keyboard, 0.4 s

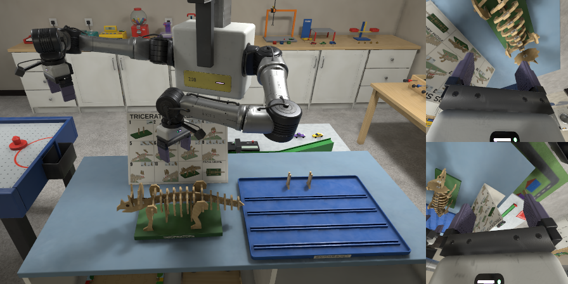R -514 394 935, 0 100 0, -73 0 69, 94. L -121 535 789, 1 100 0, -66 0 -75, 80. Base. Camera 813, 0 53 84, 100 0 0

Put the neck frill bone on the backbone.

esc
